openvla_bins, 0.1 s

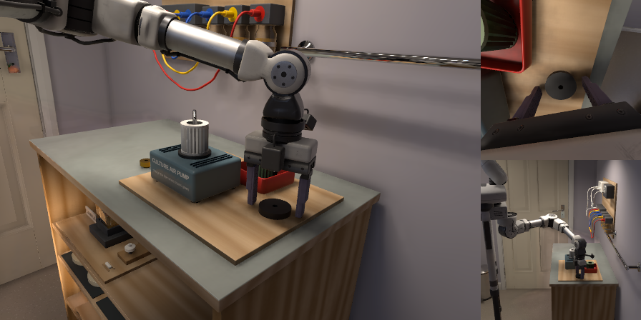R 62 76 575, -4 94 35, 90 19 -40, 78. Camera 294, 4 -94 -35

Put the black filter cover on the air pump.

128 128 128 128 128 128 89
